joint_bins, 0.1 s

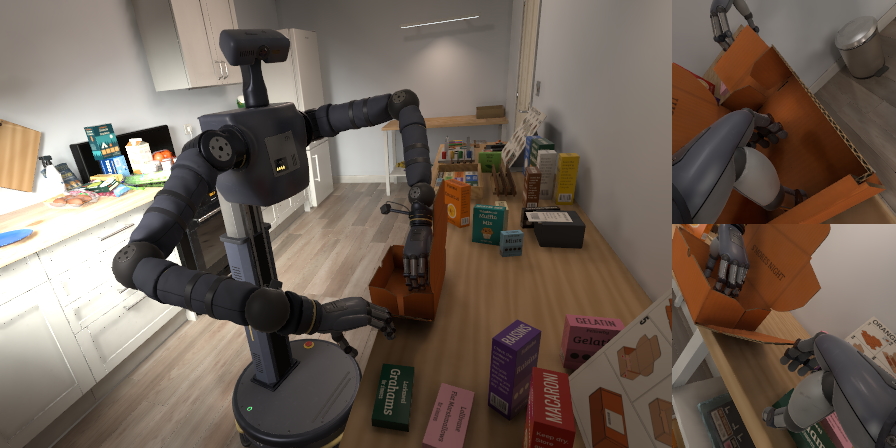R joints 19 60 -25 86 117 -46 -70, 550 -337 920, 29 30 -91, 56 72 41, 59, tips 15 10 125, 21 85 126, 4 83 126, -12 83 121, -28 85 109. L joints 101 9 -141 86 -16 10 109, 530 -23 877, 9 0 -100, -15 99 -1, 72, tips 15 -2 124, 21 -89 125, 4 -90 125, -12 -90 122, -28 -92 108. Torso joints 745. Base. Camera 842 -834 1401, -52 77 -38, 85 52 -10

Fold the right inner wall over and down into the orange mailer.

133 121 129 116 134 111 116 142 128 129 128 128 127 128 128 128 128 128 128 128 128 128 128 128 128 128 128 128 128 128 148 128 128 128 128 128 128 128 128 128 128 128 128 128 128 128 128 128 128 128
